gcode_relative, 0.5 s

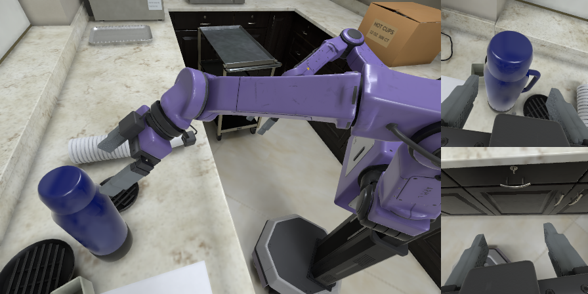R 468 -14 80, 34 46 -82, 81 -58 1, 77. L 581 510 307, 51 64 -58, 79 -62 1, 94. Camera 302 627 636, 29 -61 -74, -86 -50 7

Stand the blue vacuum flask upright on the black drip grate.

T2 G91 G1 X7.5 Y21.2 Z1.3 A1.4 B-0.9 C-0.5 S93.7
